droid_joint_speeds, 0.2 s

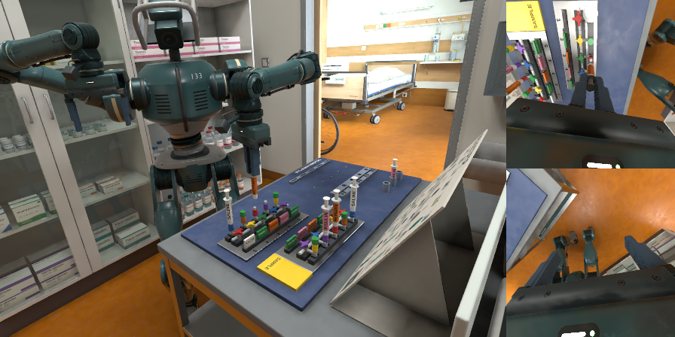R joints 130 52 -103 116 -60 97 -117, 361 -208 312, 0 0 -100, 0 -100 0, 110. L joints 102 32 -100 87 -79 87 161, 513 149 180, 0 0 -100, -95 -31 0, 14. Torso joints 390. Base. Camera 1204 1 465, -91 20 -37, 24 97 -7

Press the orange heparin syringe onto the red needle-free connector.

[0.00, 0.01, 0.00, 0.00, 0.00, 0.00, 0.00, 0.00, -0.10, -0.06, -0.04, -0.04, -0.07, -0.09, 0.02, 0.91, 0.000, 0.000, 0.000, 0.00]
